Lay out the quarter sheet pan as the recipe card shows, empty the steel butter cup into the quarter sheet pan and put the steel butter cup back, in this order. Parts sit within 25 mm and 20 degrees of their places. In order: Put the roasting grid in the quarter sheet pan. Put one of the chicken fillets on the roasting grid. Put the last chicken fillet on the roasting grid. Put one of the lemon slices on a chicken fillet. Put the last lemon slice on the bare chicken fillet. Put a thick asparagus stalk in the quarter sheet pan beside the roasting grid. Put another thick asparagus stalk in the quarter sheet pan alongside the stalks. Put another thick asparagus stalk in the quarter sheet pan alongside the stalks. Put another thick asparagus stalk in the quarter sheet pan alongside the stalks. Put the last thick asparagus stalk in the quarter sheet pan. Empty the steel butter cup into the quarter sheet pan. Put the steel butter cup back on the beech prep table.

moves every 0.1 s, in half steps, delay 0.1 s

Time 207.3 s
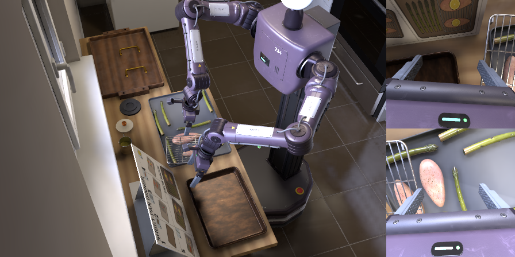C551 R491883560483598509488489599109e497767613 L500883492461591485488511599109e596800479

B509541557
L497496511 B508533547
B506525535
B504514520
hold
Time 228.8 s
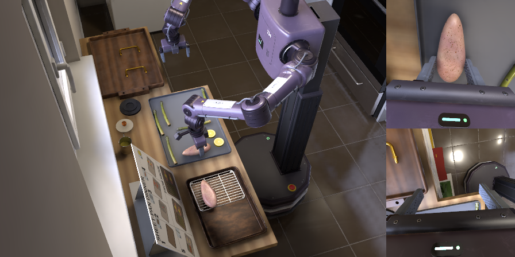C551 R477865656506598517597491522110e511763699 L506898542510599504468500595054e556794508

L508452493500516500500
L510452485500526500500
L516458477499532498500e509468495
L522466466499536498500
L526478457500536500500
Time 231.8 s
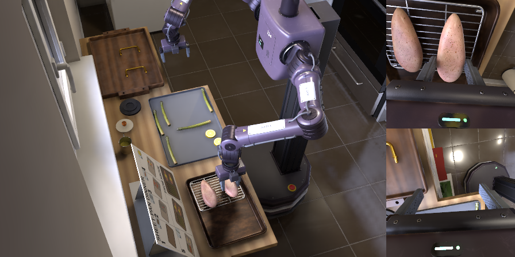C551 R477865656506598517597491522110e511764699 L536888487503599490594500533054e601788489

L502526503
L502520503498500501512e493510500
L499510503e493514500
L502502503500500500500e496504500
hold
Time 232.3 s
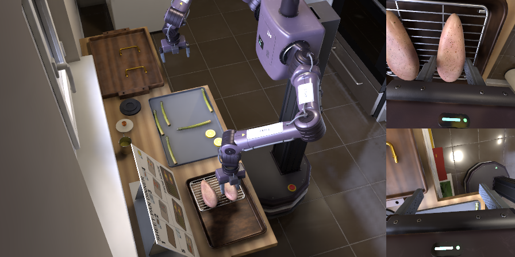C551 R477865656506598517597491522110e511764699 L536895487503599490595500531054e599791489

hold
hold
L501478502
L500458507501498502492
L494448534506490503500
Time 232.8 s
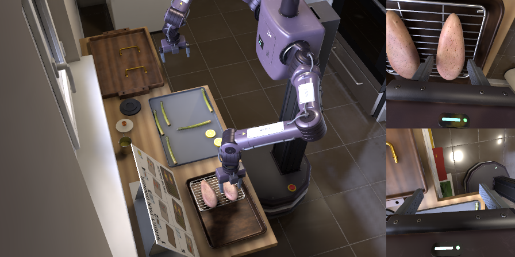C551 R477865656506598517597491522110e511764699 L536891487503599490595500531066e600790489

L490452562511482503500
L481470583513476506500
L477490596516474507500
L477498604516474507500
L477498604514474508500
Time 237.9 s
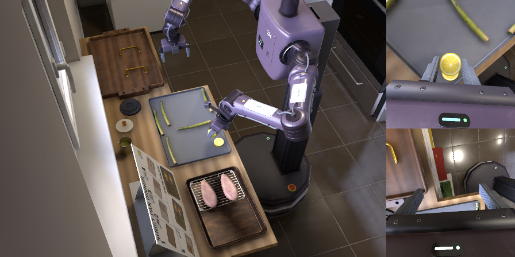C551 R477865656506598517597491522110e511764699 L519884555468593518550500587042e589793491

L525500400
L525502400
L525500400
L526500402
L524500403
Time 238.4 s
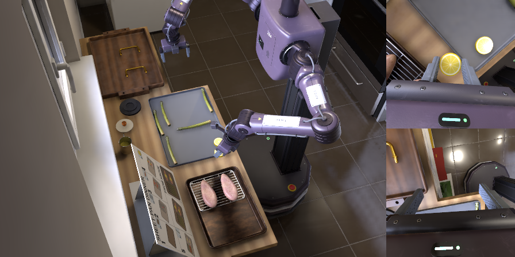C551 R477865656506598517597491522110e511764699 L526883525468593519550500586042e614794489

L524500403
L525500404
L525500407
L522500415
L517500434
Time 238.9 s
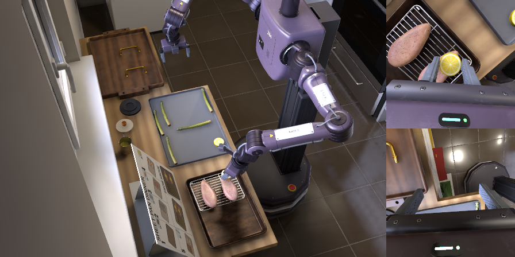C551 R477865656506598517597491522110e511764699 L533884498468593519550500586042e625795491

L512498456
L507498480
hold
L501498502
hold
hold
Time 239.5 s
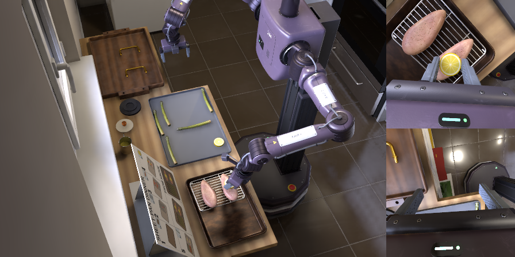C551 R477865656506598517597491522110e511764699 L535884489468593519550500586042e626795492

hold
hold
L500498504
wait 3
L502510503
L501522506
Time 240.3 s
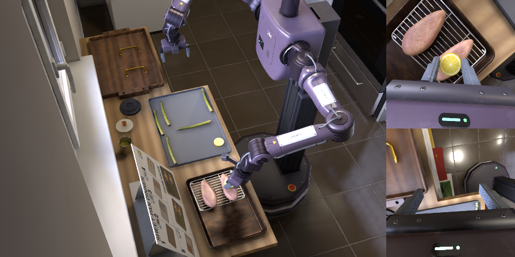C551 R477865656506598517597491522110e511764699 L534884489468593519550500586042e626795492

L500524504
L501518502498500501512
L501510502
L502502503
hold
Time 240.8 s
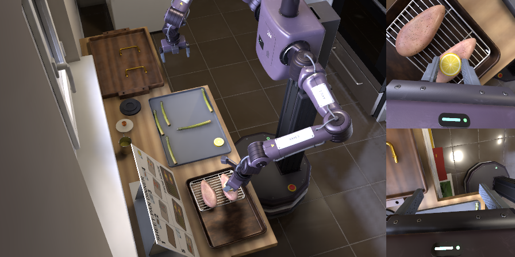C551 R477865656506598517597491522110e511764699 L534890490468593518550500586042e624795491

hold
hold
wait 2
L501478509
L500462523
L494466554
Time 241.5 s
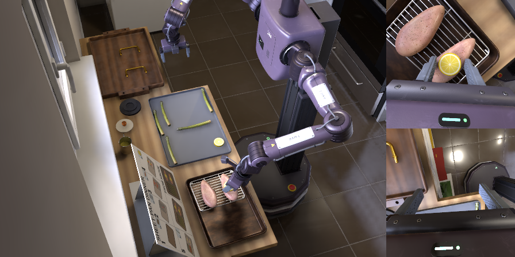C551 R477865656506598517597491522110e511764699 L534889490468593518550500586054e625795491

L491482584
L487492600
L485498606
L485498606499500498500
L488498607
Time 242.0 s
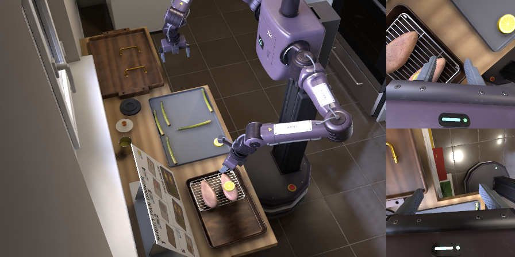C551 R477865656506598517597491522110e511764699 L532883509468593518550501586054e624795491

L486498608
L486500608
L488504602e419502496
L488510595e414500499
L491522572
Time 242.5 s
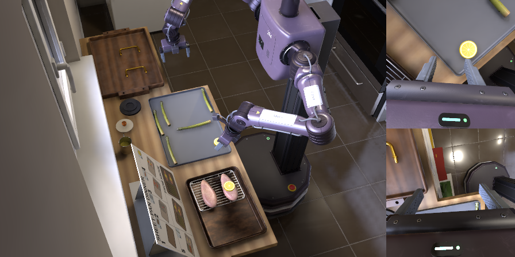C551 R477865656506598517597491522110e511764699 L527884541469593517550501587054e607795489

L497532546
L500522521
hold
hold
L503498501
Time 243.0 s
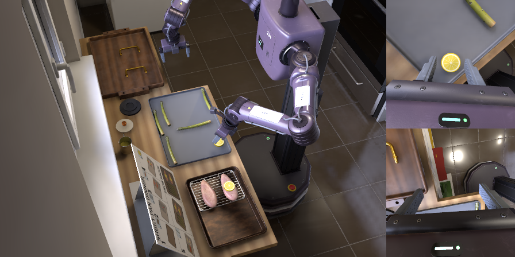C551 R477865656506598517597491522110e511764699 L525889552469593517550501587054e596797490

hold
hold
hold
L502498499
hold
hold
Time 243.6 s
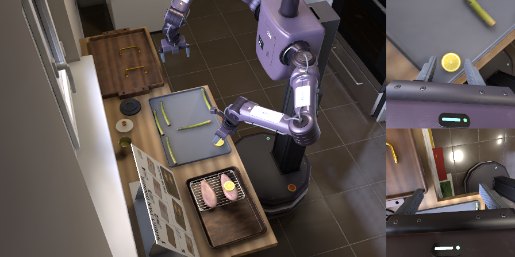C551 R477865656506598517597491522110e511764699 L526889552469593518550500586054e596797490

hold
L501512502
L501524502
L504530502
L504530502
L503524501500500500500
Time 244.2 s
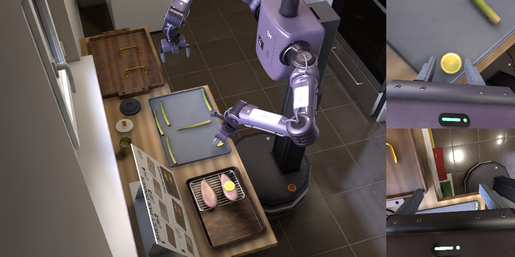C551 R477865656506598517597491522110e511764699 L526895552469593518550500586054e595799490

L503516501
hold
L501502502
L501500502500500500485
hold
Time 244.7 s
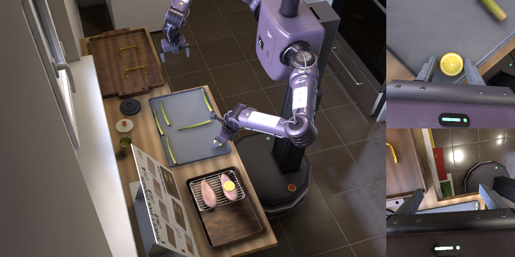C551 R477865656506598517597491522110e511764699 L526898552469593518550500586054e594800490

hold
hold
hold
hold
hold
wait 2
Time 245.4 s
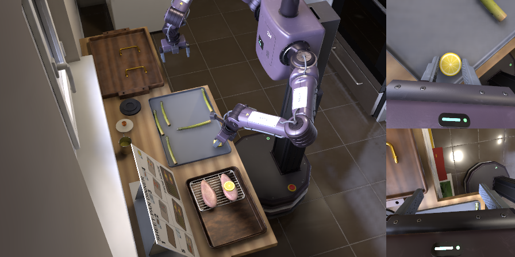C551 R477865656506598517597491522110e511764699 L526898552469594518550500586043e594800490

L503498501500500500496
hold
L503498501
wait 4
L503476501
L502452496
L497436474
L492434451
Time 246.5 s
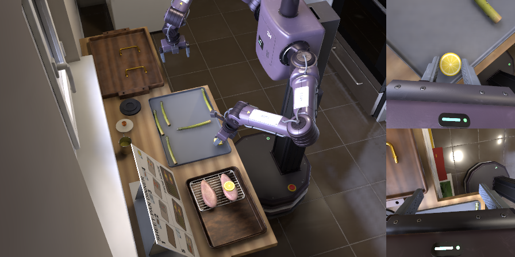C551 R477865656506598517597491522110e511764699 L526893552469593518550500586042e596798490

L488454424
L485480402
L483494394
L482498393
L483500394e509494499
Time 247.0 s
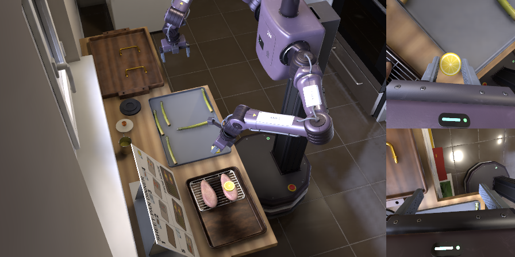C551 R477865656506598517597491522110e511764699 L522883530469593518550500586042e609795489

L483500394e497492499
L483500394
L484502396
L484500401
L484498410
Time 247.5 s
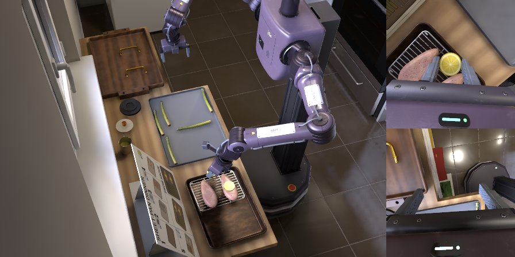C551 R477865656506598517597491522110e511764699 L517884500469593518550500586042e609794489

L488498428
L492498451
L498498476
hold
hold
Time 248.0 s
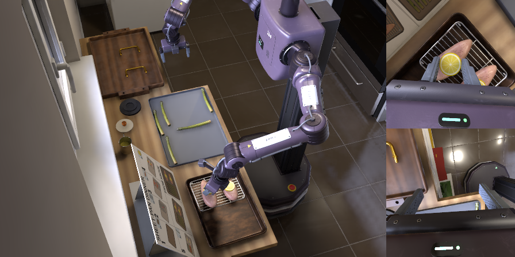C551 R477865656506598517597491522110e511764699 L513884482469593518550500586042e604794489

hold
hold
hold
L499498503
hold
L500498504
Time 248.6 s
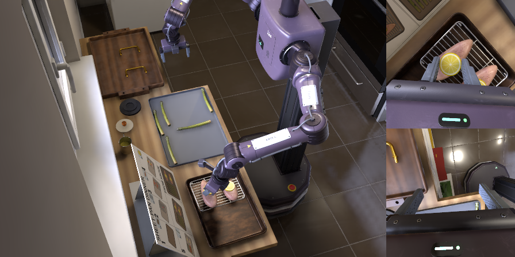C551 R477865656506598517597491522110e511764699 L513884482469594518550500586042e604794489

hold
hold
hold
L503510501
L503524501
L503524501
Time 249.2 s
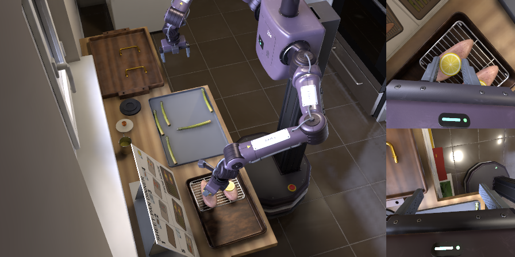C551 R477865656506598517597491522110e511764699 L513886482469594518550500586042e603795489

L501518502500500500512
L501508502
hold
L502498503
hold
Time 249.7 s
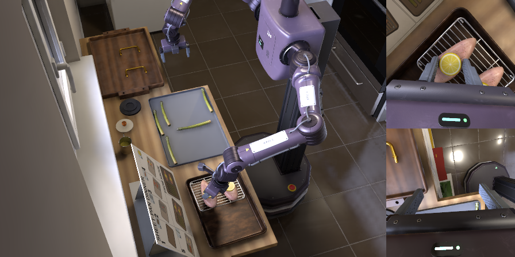C551 R477865656506598517597491522110e511764699 L513889482470594518550500586054e602796489

hold
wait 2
L498480508
L489462518500502500467
L473466541501512502500e475488501
L456480567502524503500e454490504
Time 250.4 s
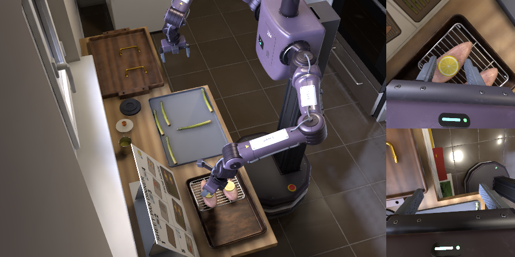C551 R477865656506598517597491522110e511764699 L511885484469593519552500586054e602795489

L445490581502528503500
L442496587502530503500
L443498589502530503500
L444498586502530503500
L444498586504530502500
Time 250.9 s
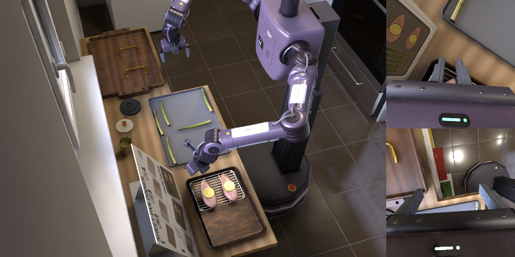C551 R477865656506598517597491522110e511764699 L496883507473592529573500568021e588794491

L443496589504532502500
L443496589504532502500
L444498586504530502500
L446504582504528502500e418500554
L454512576504526502500
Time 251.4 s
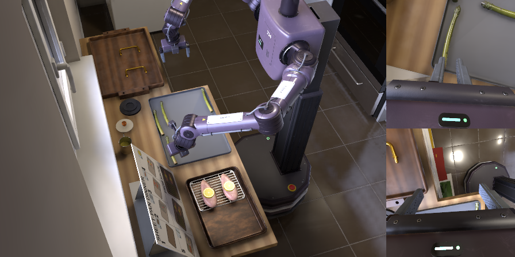C551 R477865656506598517597491522110e511764699 L479884530482590539590499543021e566795500

L465522555502522503500
L481530534501518502500
L493520516501510502500
hold
hold
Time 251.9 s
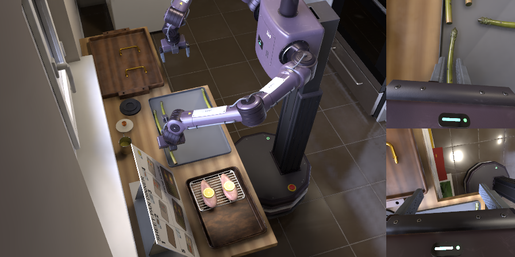C551 R477865656506598517597491522110e511764699 L472889541487589543596500528021e553797511

hold
hold
L501498502
L502504503500498500500
L505516504
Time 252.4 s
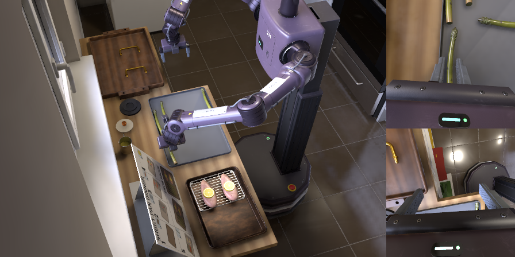C551 R477865656506598517597491522110e511764699 L472889541487589543596500529021e553797511

L505526504500498500500
L504530502
L503528501
L503520501
L503510501
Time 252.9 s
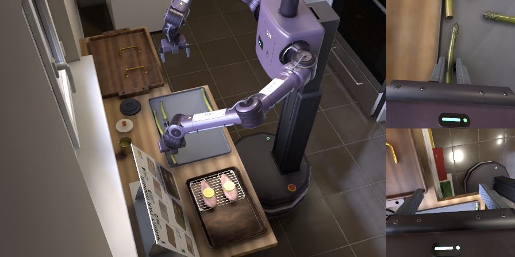C551 R477865656506598517597491522110e511764699 L472896542487589543595500530021e552801512

hold
hold
L503498501500500500488
hold
hold
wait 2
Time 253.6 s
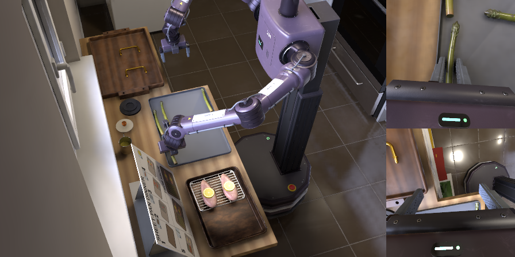C551 R477865656506598517597491522110e511764699 L472898542487589543595500530019e552802512

hold
hold
L503498501500500500496
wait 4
L505498501
hold
hold
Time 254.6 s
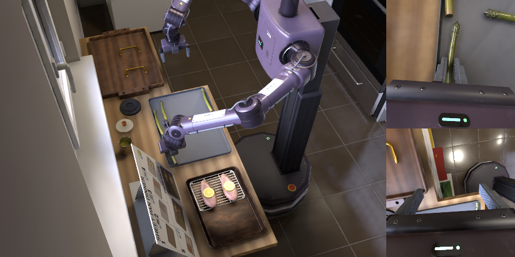C551 R477865656506598517597491522110e511764699 L472898542487589543595500530012e552801512

hold
L504478500
L505456497500496500500
L510442490500484500500
L520442479500474500500
L535456465500468500500
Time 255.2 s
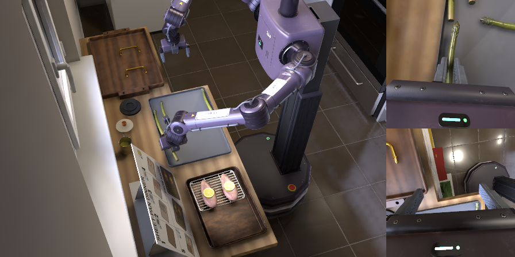C551 R477865656506598517597491522110e511764699 L474888540483590541593500538012e556798508

L545472453500464500500
L549486446500464500500
L551494445500466500500
L551498445500464500500
L551500445500464500500
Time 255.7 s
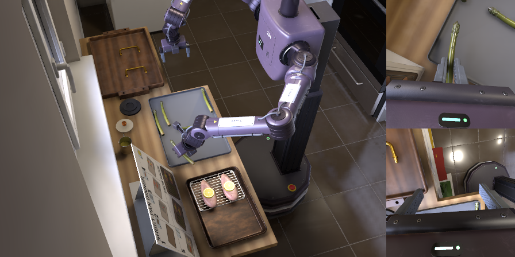C551 R477865656506598517597491522110e511764699 L486883526470590533575500566012e576796495

L554500445500466500500
L553498444500466500500
L553498444500464500500
L553500444500464500500
L553498444500464500500
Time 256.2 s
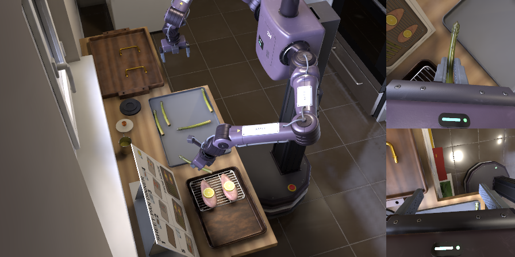C551 R477865656506598517597491522110e511764699 L500883510461590521548500588012e597796489

L551498445500464500500
L552498446500464500500
L554498445500464500500
L555498443500464500500
L555498443500466500500
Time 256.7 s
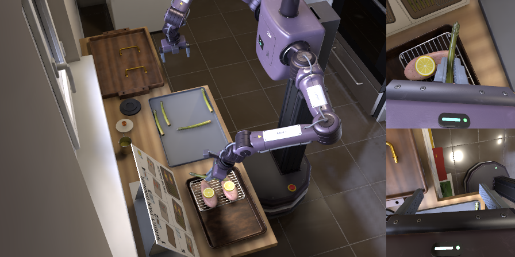C551 R477865656506598517597491522110e511764699 L515883493456589507514500599012e615796490

L554498445500466500500
L554500445497464499500
L550504448497466499500
L547508454500470500500
L537512464500476500500
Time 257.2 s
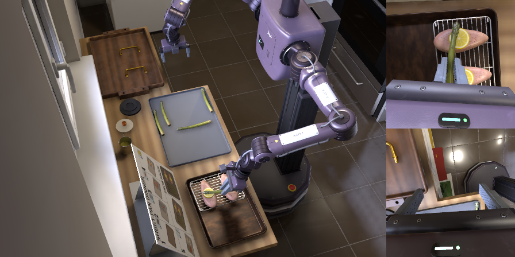C551 R477865656506598517597491522110e511764699 L529884478456589492481500598012e628794492

L524514477500482500500
L511510491500490500500
hold
hold
hold
hold
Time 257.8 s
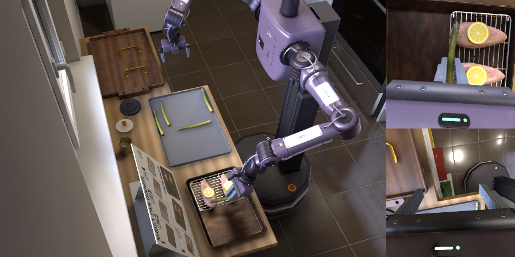C551 R477865656506598517597491522110e511764699 L533887473457590487470500595012e631793493

hold
hold
L499498503
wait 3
L499484498
L498476492
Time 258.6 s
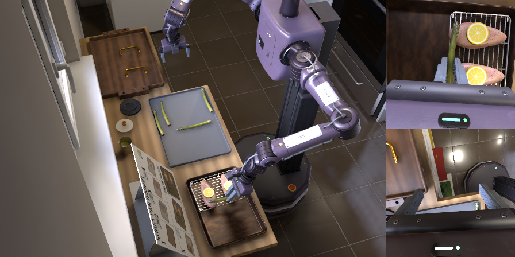C551 R477865656506598517597491522110e511764699 L533887473457590487470500596012e631793493

L492484479500498500500
L488498468500494500500
L488510472500494500500
L494516482
L499510494498498501500
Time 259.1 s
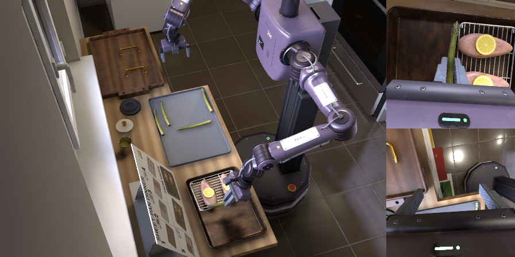C551 R477865656506598517597491522110e511764699 L530886466458590486467500595012e628794492

hold
hold
hold
L501512502500498500500
L499528503
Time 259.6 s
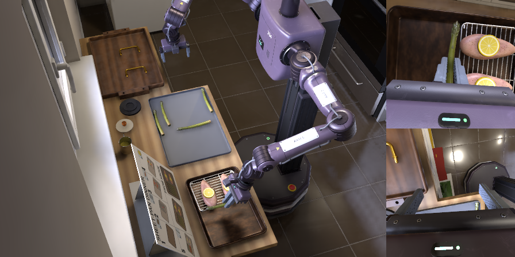C551 R477865656506598517597491522110e511764699 L530887466458589485466500594012e627794492

L499538503500498500500
L502538503
L504530502
L504520502500500500510
L502510503500500500505
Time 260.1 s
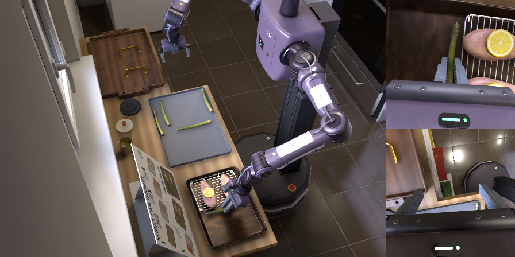C551 R477865656506598517597491522110e511764699 L530897466458589485465500594012e623795491

L501502502
L501498502
hold
hold
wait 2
L502476503
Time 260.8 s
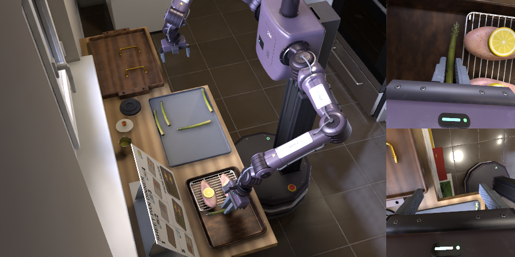C551 R477865656506598517597491522110e511764699 L530898466458589485465500594017e622796491

L500452507500502500504
L497436527500514500500
L495434551500524500500
L491454577499528498500
L487478598501532497500
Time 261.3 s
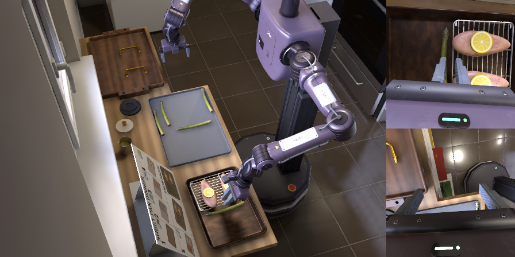C551 R477865656506598517597491522110e511764699 L529886471457589489474500597017e628794492

L486494608501532497500
L485498610500532500500
L487498609500532500500
L489498608502532499500
L489498608502532499500
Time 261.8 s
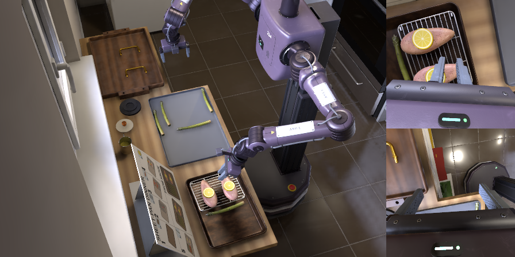C551 R477865656506598517597491522110e511764699 L525883500456590502505500600021e626794492

L489498608499532498500
Re497502495 L489498608499532498500e448506491
L489498608500532500500e439502491
L487498605500532500500
L491500607501532497500
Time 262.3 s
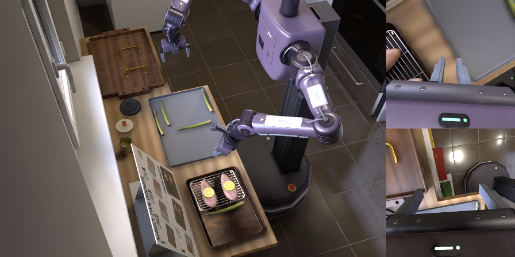C551 R477865656506598517597491522110e511764699 L522883527460591513532500595021e614795489

L491498607500530500500
L489498608500530500500
L491498607499532498500
L491498607499532498500e400506519
L491498607500532500500e400504528
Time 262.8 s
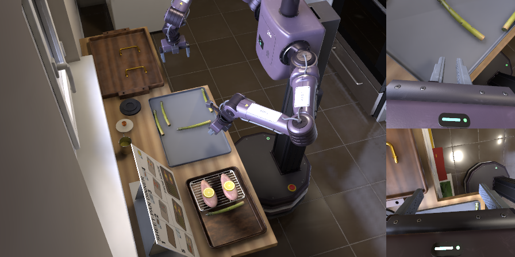C551 R477865656506598517597491522110e511764699 L519883559467591525561500579021e592798490

L490498606500532500500e401506537
L490498606500532500500e402506546
L491498605500532500500
L491498605500532500500
L491500605500530500500
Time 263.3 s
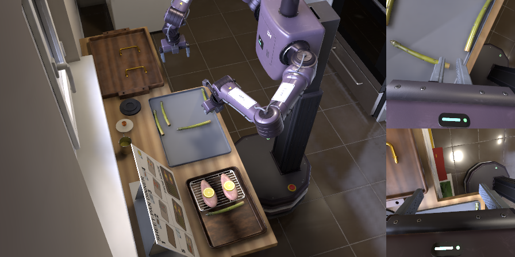C551 R477865656506598517597491522110e511764699 L515883588477591533583500556021e565800502

L491506600500530500500
L493514592500530500500
L496524569500524500500
L500528544500516500500
L500518521500508500500
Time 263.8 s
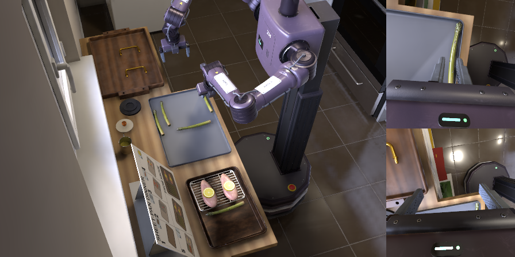C551 R477865656506598517597491522110e511764699 L513887614488592538595500531021e545804520

hold
hold
hold
hold
hold
